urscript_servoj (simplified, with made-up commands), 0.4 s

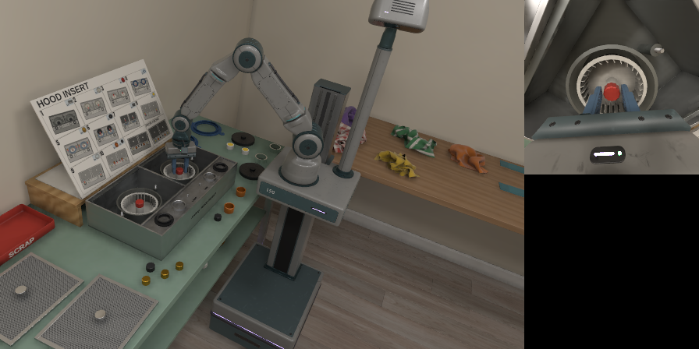R joints 70 38 1 112 -1 30 -114, 231 -441 908, 0 0 -100, 72 -69 0, 35. Torso joints 591. Base. Camera 1362 277 1834, -79 -26 -56, -41 90 16
servoj([1.2193, 0.6708, 0.0215, 1.9473, -0.0224, 0.5258, -1.9924])
rq_move(175)
set_torso([0.591])
set_base([0.000, 0.000, 0.0000])

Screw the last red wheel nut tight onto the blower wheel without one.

servoj([1.3922, 0.6866, 0.2403, 1.9445, -0.2965, 0.5475, -2.6100])
